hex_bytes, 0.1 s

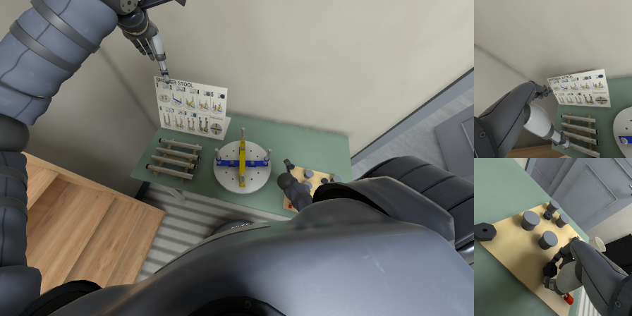R 301 795 220, -1 100 0, 100 0 -7, 17, tips 15 24 124, 15 68 126, 6 43 74, -10 41 66, -21 39 59. L -211 279 447, 0 100 0, 34 0 -94, 96, tips 15 12 123, 21 -106 124, 4 -106 125, -13 -107 122, -28 -104 102. Base. Head -20 62. Camera 819, 0 88 47, 100 0 0

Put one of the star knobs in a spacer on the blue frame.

800800800800800800FB4800800800800800800800800800800800800800800800800800800800800800000800800800800800800800800800800800800800800800800800800800800
